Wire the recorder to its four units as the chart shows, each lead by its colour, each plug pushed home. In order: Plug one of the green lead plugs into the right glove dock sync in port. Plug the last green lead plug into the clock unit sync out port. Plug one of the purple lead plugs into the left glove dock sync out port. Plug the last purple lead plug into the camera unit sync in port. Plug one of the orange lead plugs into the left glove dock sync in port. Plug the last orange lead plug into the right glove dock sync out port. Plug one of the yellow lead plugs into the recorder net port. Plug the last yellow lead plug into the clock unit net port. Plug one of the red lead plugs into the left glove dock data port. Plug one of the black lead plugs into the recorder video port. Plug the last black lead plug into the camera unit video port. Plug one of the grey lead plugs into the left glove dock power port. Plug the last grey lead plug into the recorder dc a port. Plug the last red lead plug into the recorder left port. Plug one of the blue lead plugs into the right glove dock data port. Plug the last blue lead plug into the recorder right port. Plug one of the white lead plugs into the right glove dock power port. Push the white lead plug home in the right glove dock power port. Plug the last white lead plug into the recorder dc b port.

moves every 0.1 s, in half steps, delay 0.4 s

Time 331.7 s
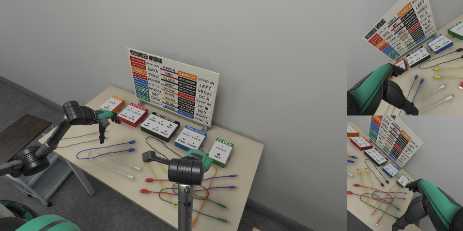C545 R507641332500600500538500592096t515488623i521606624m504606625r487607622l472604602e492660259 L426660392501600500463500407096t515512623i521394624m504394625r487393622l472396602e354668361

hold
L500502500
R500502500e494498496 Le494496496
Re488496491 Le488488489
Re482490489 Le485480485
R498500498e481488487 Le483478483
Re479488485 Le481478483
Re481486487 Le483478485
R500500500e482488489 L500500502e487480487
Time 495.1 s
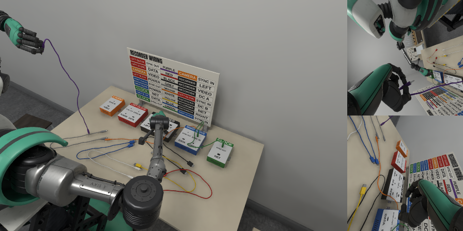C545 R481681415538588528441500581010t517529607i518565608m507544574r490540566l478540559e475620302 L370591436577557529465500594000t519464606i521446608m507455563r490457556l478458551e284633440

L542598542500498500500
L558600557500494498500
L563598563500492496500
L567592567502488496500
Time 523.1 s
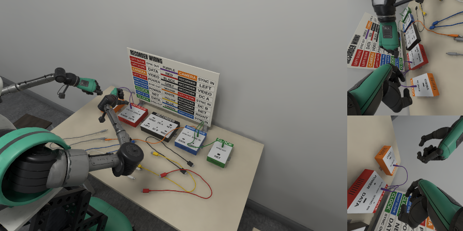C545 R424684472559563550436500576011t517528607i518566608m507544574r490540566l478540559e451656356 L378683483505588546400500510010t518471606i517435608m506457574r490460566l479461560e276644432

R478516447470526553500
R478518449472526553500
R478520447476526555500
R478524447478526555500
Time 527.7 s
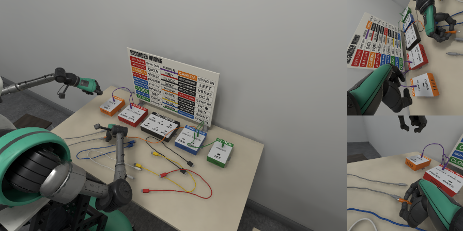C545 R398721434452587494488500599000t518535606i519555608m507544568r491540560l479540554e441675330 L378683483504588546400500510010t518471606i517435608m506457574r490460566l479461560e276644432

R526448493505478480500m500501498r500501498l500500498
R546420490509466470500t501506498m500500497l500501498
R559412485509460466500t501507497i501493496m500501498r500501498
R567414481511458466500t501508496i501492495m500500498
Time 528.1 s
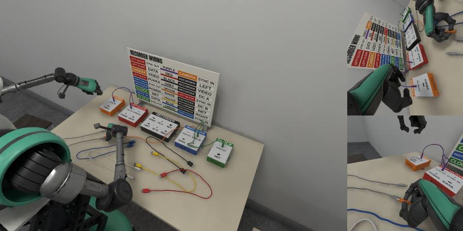C545 R398720434452587494487500599000t518535606i519555608m507544567r490541559l478541554e441675330 L378683483504588546400500510010t518471606i517435608m506457574r490460566l479461560e276644432

R573418479515458467500t501509496i501491495
R577422479517456469500t501510495i501490494
R579426477519456471500t501511494i501489493l500500499
R581428477521456471500r500501499
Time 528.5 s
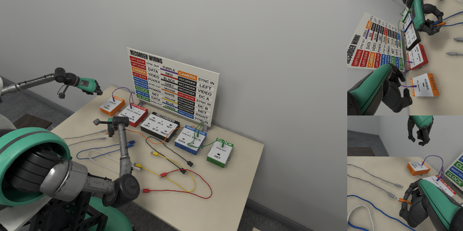C545 R409705431473596490465500594000t518535606i520555608m507545564r490542557l478542552e452666332 L378683483505588546400500510010t518471606i517435608m506457574r490460566l479461560e276644432

R583428478525456473500
R583430478527456475500t503512493
R583430476529456477500
R583430476531456479500
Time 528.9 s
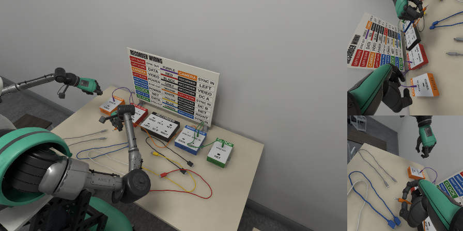C545 R423692427495600497441500581000t517535606i523554609m507545563r490543557l478542551e460659330 L378683483505588546400500510010t518471606i517435608m506457574r490460566l479461560e276644432

R581428475533456479500
R579426477537458482500
R577424477541458484500
R573420479545458488500
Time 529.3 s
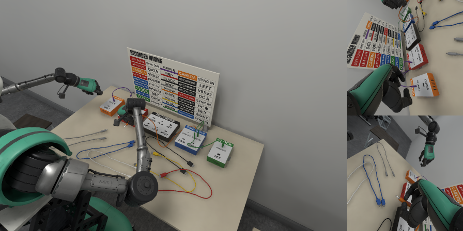C545 R442675422513597520417499556000t518534607i519555608m507545563r490543556l478542551e468648321 L378683483505588546400500510010t518471606i517435608m506457574r490460566l479461560e276644432

R567418481546460490500
R559418483550464492500e501486470
R551418486552466494500
R541416488556470498500
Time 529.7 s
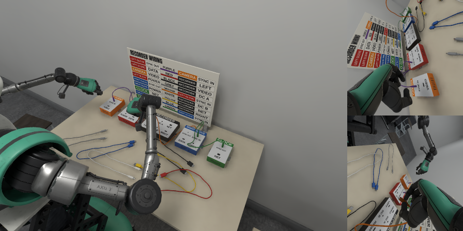C545 R456661419515588545405500532000t518534607i519555608m507545563r490543556l478542551e471642313 L378683483505588546400500510010t518471606i517435608m506457574r490460566l479461560e276644432

R530416491556472502500
R526416493556474504500
R524416495556476506500
R516420497546482506500
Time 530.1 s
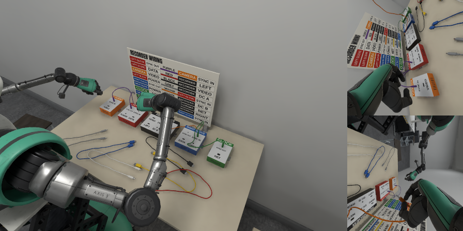C545 R469641415502562579400500503000t519534607i519554608m507545563r490543556l478542551e470641307 L378683483505588546400500510010t518471606i517435608m506457574r490460566l479461560e276644432

R508426500524490505500e507492528
R500432502t501511494i502491495
R498436500t500508496i501494497
R498442500t500506496i501495497
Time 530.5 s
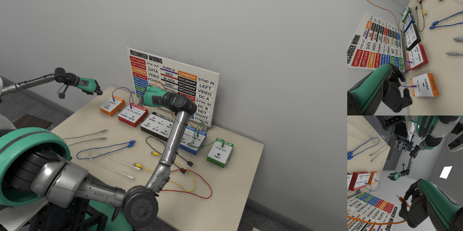C545 R473624414487531594401500486000t519534607i519554608m507545563r490543556l478542551e469645310 L378683483504588546400500510010t518471606i517435608m506457574r490460566l479461560e276644432

R500444500t500506497
R500446500
R500446500
R500446500
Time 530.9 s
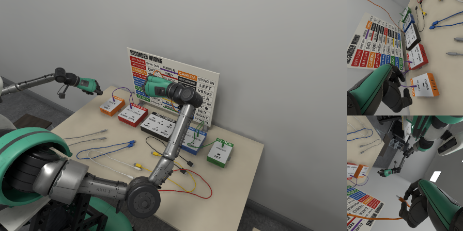C545 R474610414482521596402500482000t519535607i519555608m507545563r490543556l478542551e471642316 L378683483504588546400500510010t518471606i517435608m506457574r490460566l479461560e276644432

R500442500e509470520
R500436502502500498500e511462522
R500428500
R500420500500500500500t499504499i500497499
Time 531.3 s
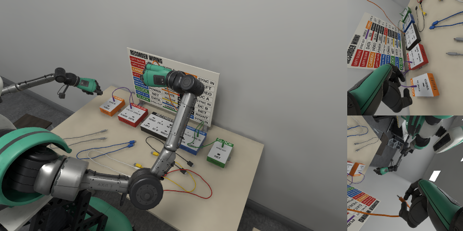C545 R474599414482521596402500482000t519534607i519555608m507545563r490543556l478542551e473638320 L378683483504588546400500510010t518471606i517435608m506457574r490460566l479461560e276644432

R500408500t500505498i501496498
R498404502t500506497i501495497
R498410502t501508496i501493496
R498428500t501509496i501492496
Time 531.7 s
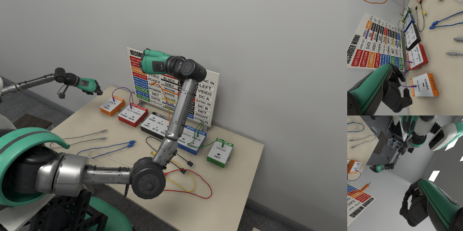C545 R474586414482521596402500482000t519539605i520551606m507545563r490543556l478542551e475630325 L378684483504588546400500510010t518471606i517435608m506457574r490460566l479461560e276644432

R500448498t501509495
R502468500t501509495i500491495
R500486500t502510495i502491495
R500496500
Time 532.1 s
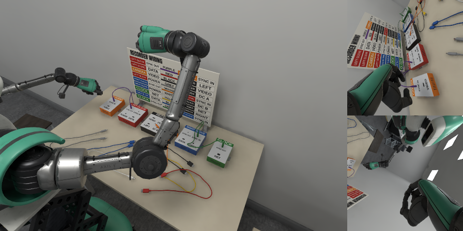C545 R474565414482521596402500481000t518540605i521550606m507545563r490543556l478542551e475616336 L378683483504588547400500510010t518471606i517435608m506457574r490460566l479461560e276644432

hold
Rt502511494
R498522504494512498500t502509495i502493495m500500501r500499501l500500501e507510474
R497564516480532497500t501501499i500502498m500499505r500498503l501499504
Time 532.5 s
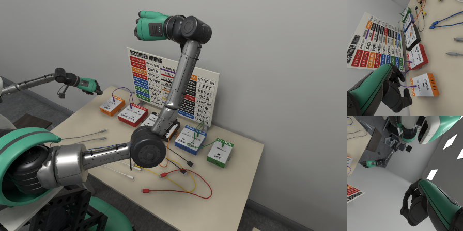C545 R474560414482521596402500482000t517540606i520550607m507545563r490543556l478542551e475613338 L378683483504588546400500510010t518471606i517435608m506457574r490460566l479461560e276644432

R495596522470550499500t500492500i498512500m499499510r500499505l501498506
R495608524466556501500t500489502i498515501m499500507r500498506l501498507
R495608526466556505500m500500503r500499504l500499503
R495608528466554507500t500494501m500500502r500500502l500500502e501510436
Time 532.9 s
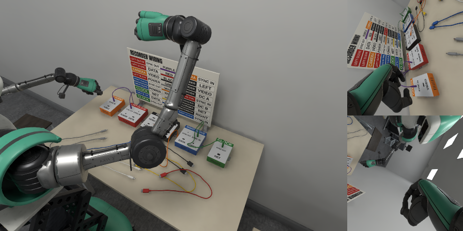C545 R474561415485522596401500484000t517540606i519550607m507545563r490543556l478542551e476614336 L378684483504588546400500510010t518471606i517435608m506457574r490460566l479461560e276644432

R495608528468556511500m500500502r500500502l500500502
R495606526469556513500t500499499m500500503r500500502
R495608526469556517500r500500502
R497608528471556521500r500500502
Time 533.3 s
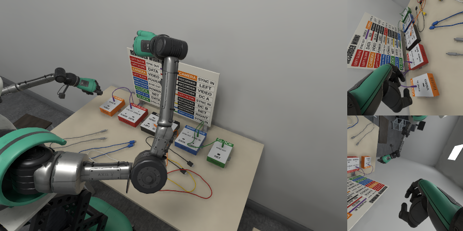C545 R475582420519544588402500521008t517531607i518564608m506544571r490541562l478540558e477621322 L378683483504588546400500510010t518471606i517435608m506457574r490460566l479461560e276644432

R497608528475556523500
R497608528477556525500r500499501
R497608526479556527500
R497608526481558527500
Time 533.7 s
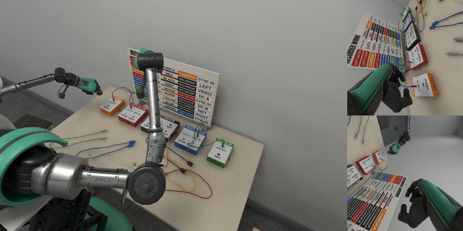C545 R475608425546566559421500561011t517529606i517566608m506543574r490541565l478540559e477622316 L378683483504588546400500510010t518471606i517435608m506457574r490460566l479461560e276644432

R499608526485558529500
R499608528489558532500
R497608526491556532500
R497610526495556534500
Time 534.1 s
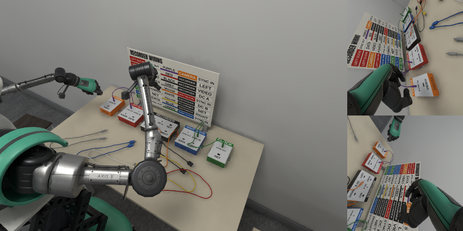C545 R475631429549582528450500587011t517529606i517566608m506543574r490540566l478540560e476627323 L378683483504588546400500510010t518471606i517435608m506457574r490460566l479461560e276644432

R499610526499556534500
R499610526501556534500e481540523
R497608524505558532500
R497610524509558532500
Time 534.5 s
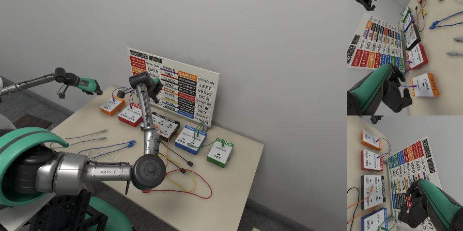C545 R474653434536593504488500599011t517529606i517566608m506543574r490540566l478540560e473635330 L378683483504588546400500510010t518471606i517435608m506457574r490460566l479461560e276644432

R497612526513556531500
R497614524515556531500
R497612522515554527500
R497604520515548523500
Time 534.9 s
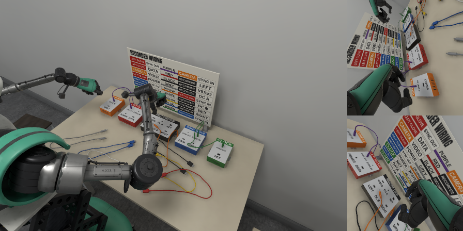C545 R473673438515599496523500597011t517529606i517566608m506543574r490540566l478540560e470642334 L378684483504588546400500510010t518471606i517435608m506457574r490460566l479461560e276644432

R497578514513534515500
R498540506
hold
hold
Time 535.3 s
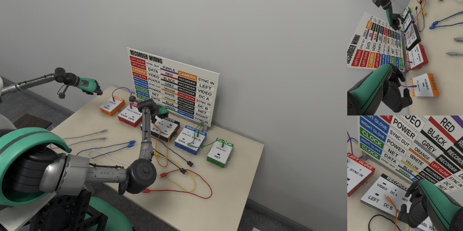C545 R472699444491599506562501579011t517529606i517566608m506543574r490540566l478540560e461655336 L378683483504588546400500510010t518471606i517435608m506457574r490460566l479461560e276644432

hold
R494500502500508500500
R488500501500514500500
hold
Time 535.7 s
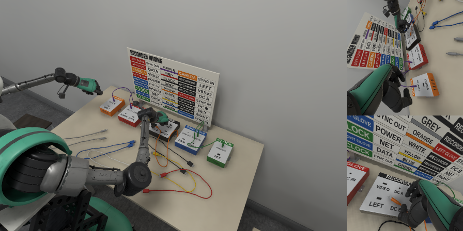C545 R471707446488599512570500572011t517529606i517566608m506543574r490540566l478540560e459658336 L378683483504588546400500510010t518471606i517435608m506457574r490460566l479461560e276644432

R496498500500504500500
hold
hold
R494520508
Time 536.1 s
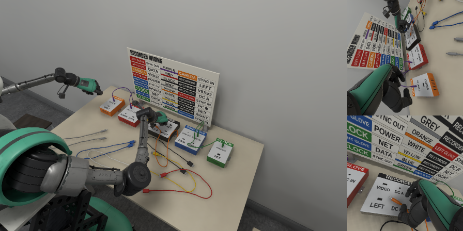C545 R470707446489599513574500567011t517529606i517566608m506543574r490540566l478540560e458659337 L378684483504588546400500510010t518471606i517435608m506457574r490460566l479461560e276644432

R489538516
R489544516e485506517
R494532510500502500500e491504512
R498522504
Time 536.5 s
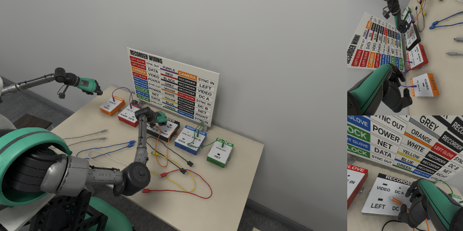C545 R470707446489599513574500567011t517529606i517566608m506543574r490540566l478540560e458659337 L378683483504588546400500510010t518471606i517435608m506457574r490460566l479461560e276644432

R498518502
hold
hold
hold
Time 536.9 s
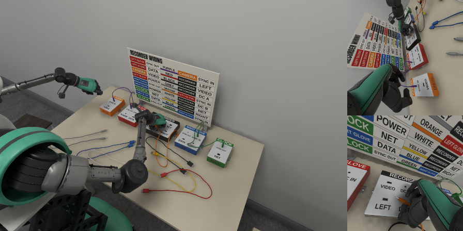C545 R468715449488599512575500566011t517529606i517566608m506543574r490540566l478540560e455661341 L378684483504588546400500510010t518471606i517435608m506457574r490460566l479461560e276644432

hold
hold
R502502498
hold
Rt500499500
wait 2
Rt500505500i501495500
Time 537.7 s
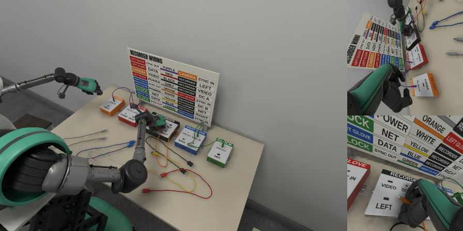C545 R468716449489599513575500566011t518528606i518565607m506543574r490540566l478540560e455661341 L378683483504588546400500510010t518471606i517435608m506457574r490460566l479461560e276644432

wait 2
Ri500496500
Ri500496500
Rt500502501i500496501
Rt500503501i501496501
Rt500503500i501496500
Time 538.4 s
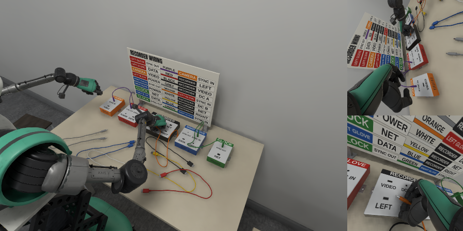C545 R468716449489599513575500566005t518533606i519561607m506543574r490540566l478540560e455661341 L378683483505588546400500510010t518471606i517435608m506457574r490460566l479461560e276644432

R498500500t500499500i500499500
R498496500t500502498i500498498m500500499r500500499l501500499
R500490500t500504497i500495497m500500497r500500497l501500497
R500482500t501507496i501494496
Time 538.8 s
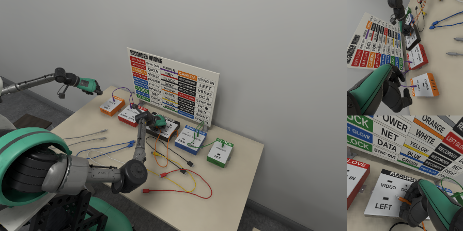C545 R468716449489599513575500566000t518535607i519556608m506543574r490540566l478540560e455661341 L378683483505588546400500510010t518471606i517435608m506457574r490460566l479461560e276644432

R500478500t501504498i501496498m500500497r500500497
R500476500t500503499m500500497r500500497l501500498
R500476502t500502500i500498499m500500497l500500498
R500476502m500500497r500500497l500500498
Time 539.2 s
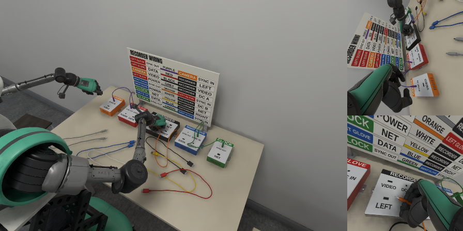C545 R468715449489599512575500566000t518535605i519555607m506544572r490540564l479540558e455661340 L378684483504588546400500510010t518471606i517435608m506457574r490460566l479461560e276644432

R500480500m500500497r500501498l500501498
hold
hold
Ri500497499r499501499
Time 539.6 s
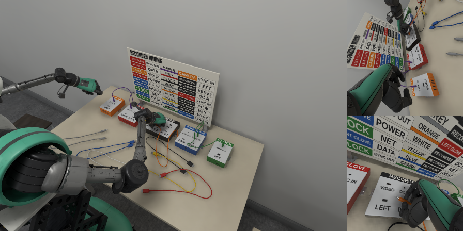C545 R468711449489599513575500566000t518535606i519555607m507544569r490540561l479540555e456660340 L378683483504588546400500510010t518471606i517435608m506457574r490460566l479461560e276644432

hold
R502492496496486496500t501505498i501496498m500501499l500500499
R505480486491464488500i501495498m500501498r500501498
R509466476485448481500l500501498
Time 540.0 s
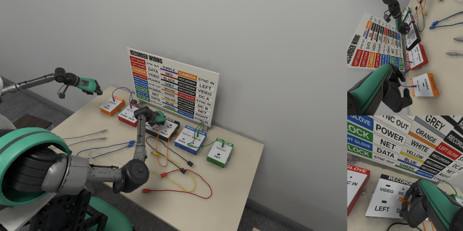C545 R468709449489599513575500566000t518535606i519555607m507544566r490541559l479541554e456660340 L378683483504588546400500510010t518471606i517435608m506457574r490460566l479461560e276644432

R509458470485440477500m500500498
R509454468487438475500t500506497i501494496r500501499
R509450466491438476500t500505498i501495497r500501499l500500499
R510446464493440476500t500506497i501494496m500501499
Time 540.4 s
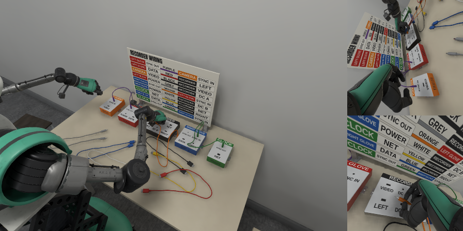C545 R469706447493600507564500577000t518536606i519555608m507545565r490541558l478541553e460656338 L378684483504588546400500510010t518471606i517435608m506457574r490460566l479461560e276644432

R510444464495440476500t501507497i502493496e534452459
R510442462499440474500t501508496i502492495
R512440462501440474500t501509496i502491495
R510442462503438474500t501510495i501490494
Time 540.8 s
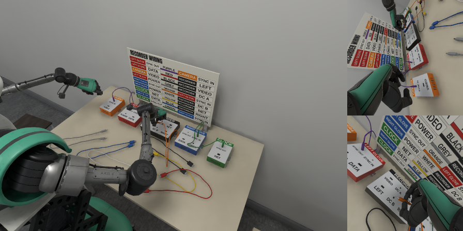C545 R471697440510600498525499597000t518536606i519555608m507544563r490543556l478542551e467649331 L378684483505588546400500510010t518471606i517435608m506457574r490460566l479461560e276644432

R510440462507438476500
R510438460511440476500
R512438460513440479500t501511494i499490493
R512438462515440479500
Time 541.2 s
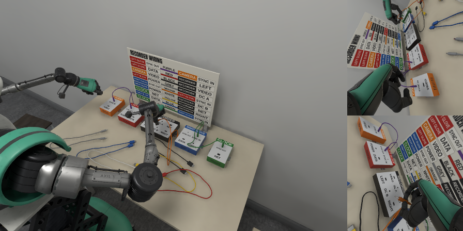C545 R474685433528596505483500599000t518536606i521554608m507545563r490543556l478542551e472639322 L378683483504588546400500510010t518471606i517435608m506457574r490460566l479461560e276644432

R512436462519440479500
R512434464523442481500
R512432464525442483500
R511430466527442483500
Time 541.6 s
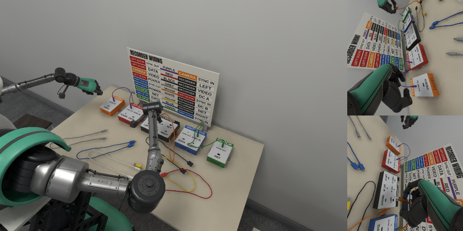C545 R476674426538590523448500585000t518536606i522554608m507545563r490543556l478542551e474632312 L378684483505588546400500510010t518471606i517435608m506457574r490460566l479461560e276644432

R511428468531444485500
R509426472537446488500
R509420476540448492500
R509414480544450494500
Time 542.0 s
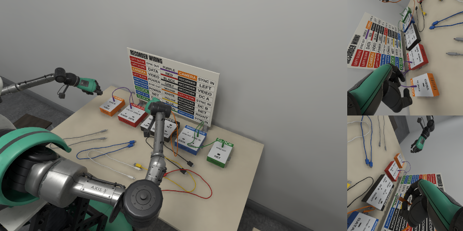C545 R477660420535579551418500557000t518536606i519554608m507545563r490543556l478542551e474624301 L378683483505588546400500510010t518471606i517435608m506457574r490460566l479461560e276644432

R509410484548454496500
R507410486550456500500
R507410488550456504500t502510495
R504414492540466506500e506550542
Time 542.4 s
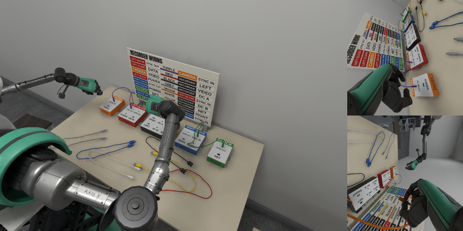C545 R478642414514557581402500517000t518536606i519554608m507545563r490543556l478542551e473617294 L378683483505588546400500510010t518471606i517435608m506457574r490460566l479461560e276644432

R502422496520482505500e504546542
R502432500e503532534
R500436500t501509496i501492495e503522532
R498440500500500500500t501505498i501495497r500501499e503516532
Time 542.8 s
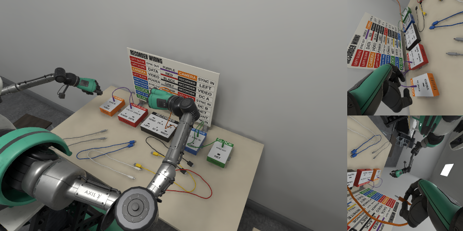C545 R478625412490530595401500490000t518536606i519554608m507545563r490543556l478542551e473620297 L378683483505588546400500510010t518471606i517435608m506457574r490460566l479461560e276644432

R500442500t501504498i501496497e503512534
R502446502e505504534
R502448502t500504498i501495497
R500444500
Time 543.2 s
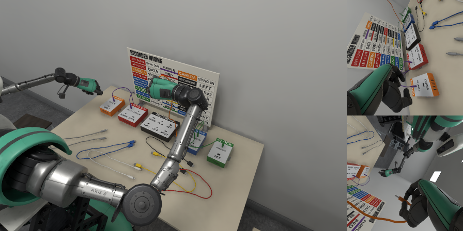C545 R478610412482521596402500482000t519536606i519554608m507545563r490543556l478542551e474627304 L378684483504588546400500510010t518471606i517435608m506457574r490460566l479461560e276644432

R498442500
R498436500
R500430500
R500418500
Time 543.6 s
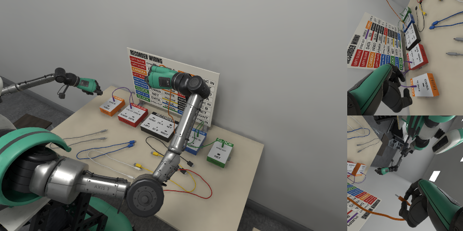C545 R478598412482521596402500482000t519536606i519555608m507545563r490543556l478542551e476628313 L378684483504588546400500510010t518471606i517435608m506457574r490460566l479461560e276644432

R500406502e504454548
R500404502e502446548
R498410500
R498428500t500505498
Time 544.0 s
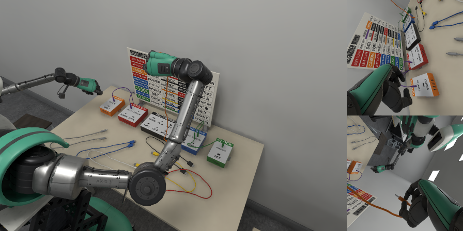C545 R478584412482521596402500482000t519536606i519555608m507545563r490543556l478542551e477623321 L378683483504588547400500510010t518471606i517435608m506457574r490460566l479461560e276644432

R500448500
R500468500
Rt500504498
R500496500
